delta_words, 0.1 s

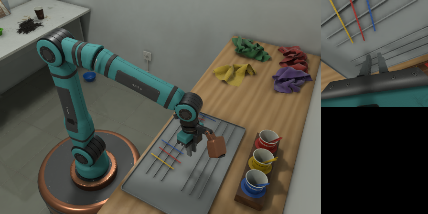R 125 885 716, 11 99 -9, 68 -1 73, 19. Camera 977, 0 67 74, 100 0 0

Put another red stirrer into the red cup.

R left 41 down 37 away 4 tipaway 5 tipleft 6
